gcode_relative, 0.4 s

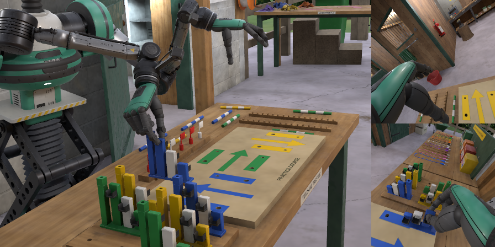R 654 -77 969, 39 6 -92, 19 -98 1, 0, tips 16 37 123, 17 57 125, 7 45 63, -10 43 56, -22 42 51. L 567 398 1093, 36 24 -90, -74 -52 -43, 96, tips 15 12 123, 21 -106 124, 4 -106 125, -13 -107 122, -28 -104 102. Base. Camera 1471 -820 1345, -67 68 -30, 73 68 -6

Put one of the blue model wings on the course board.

M100 (base) 56.8 14.3 0.0
